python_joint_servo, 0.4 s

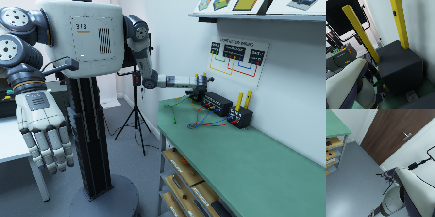R joints 40 65 -41 136 -134 85 -122, 456 -252 262, 0 0 -100, 100 0 0, 96, tips 15 -12 123, 21 106 124, 4 106 125, -13 107 122, -28 104 102. L joints -17 25 47 87 -18 -106 121, 101 697 30, -10 28 -95, 97 -19 -16, 1, tips 14 -35 106, 18 -57 108, 6 -45 63, -10 -43 56, -22 -42 51. Torso joints 842. Base. Camera 860 -307 546, -65 61 -45, 67 74 5
right.servo_j([0.693, 1.138, -0.723, 2.367, -2.346, 1.475, -2.131])
right.gripper.move(0.096)
right.move_thumb(0.015, -0.012, 0.123)
right.move_index(0.021, 0.106, 0.124)
right.move_middle(0.004, 0.106, 0.125)
right.move_ring(-0.013, 0.107, 0.122)
right.move_little(-0.028, 0.104, 0.102)
left.servo_j([-0.297, 0.428, 0.826, 1.515, -0.317, -1.849, 2.111])
left.gripper.move(0.001)
left.move_thumb(0.014, -0.035, 0.106)
left.move_index(0.018, -0.057, 0.108)
left.move_middle(0.006, -0.045, 0.063)
left.move_ring(-0.010, -0.043, 0.056)
left.move_little(-0.022, -0.042, 0.051)
torso.move(0.842)
base.move(0.000, 0.000, 0.000)

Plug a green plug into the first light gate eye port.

right.servo_j([0.692, 1.139, -0.723, 2.367, -2.346, 1.474, -2.132])
left.servo_j([-0.295, 0.432, 0.827, 1.515, -0.316, -1.853, 2.106])
left.gripper.move(0.005)
left.move_thumb(0.014, -0.032, 0.106)
left.move_index(0.018, -0.060, 0.108)
left.move_ring(-0.011, -0.043, 0.055)
